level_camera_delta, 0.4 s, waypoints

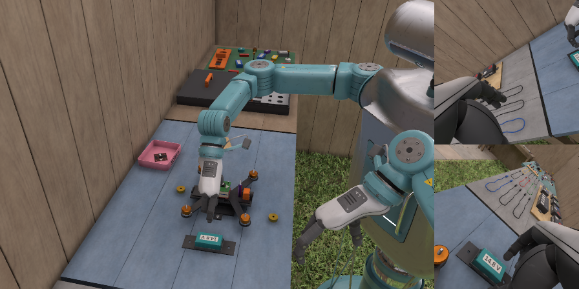R -6 655 680, 1 100 0, -19 1 -98, 29, tips 15 16 125, 15 78 125, 7 43 74. L 207 517 444, 0 100 0, 97 0 25, 96, tips 15 12 123, 21 -106 124, 4 -106 125. Base. Camera 744, 0 55 83, 100 -1 0

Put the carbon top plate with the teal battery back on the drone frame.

R491539461500499501501t500500500i500500500m500500500 L500500500500500500500
